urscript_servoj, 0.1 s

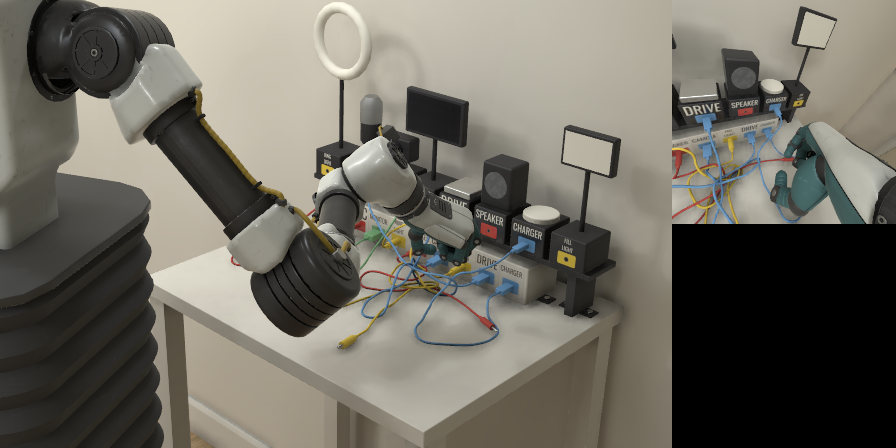R joints -15 46 113 5 -71 100, 408 -475 110, 36 12 -93, 34 -94 1, 10, tips 18 29 107, 17 65 108, 6 43 75, -10 40 66, -21 40 59. Torso joints 422. Base. Camera -1012 -816 809, 86 31 -41, 34 -94 1
servoj([-0.2560, 0.7957, 1.9635, 0.0917, -1.2370, 1.7385])
rq_move(228)
set_thumb([0.018, 0.029, 0.107])
set_index([0.017, 0.065, 0.108])
set_middle([0.006, 0.043, 0.075])
set_ring([-0.010, 0.040, 0.066])
set_little([-0.021, 0.040, 0.059])
set_torso([0.422])
set_base([0.000, 0.000, 0.0000])

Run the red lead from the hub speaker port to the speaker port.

servoj([-0.4613, 1.0741, 1.9451, 0.2109, -0.9820, 1.8820])
rq_move(227)
set_index([0.017, 0.066, 0.108])
set_little([-0.021, 0.040, 0.058])
set_base([0.000, 0.000, 0.0001])
